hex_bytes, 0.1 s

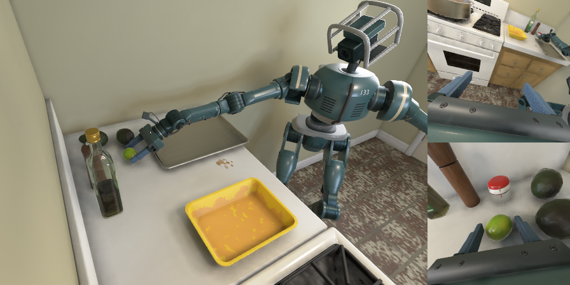R -260 633 734, -75 49 -45, -51 0 86, 68. L 958 498 708, -82 43 -38, -46 -9 88, 110. Camera 659, 5 60 80, 100 -8 0

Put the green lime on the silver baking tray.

7F580180980080080062B800800800800800800000
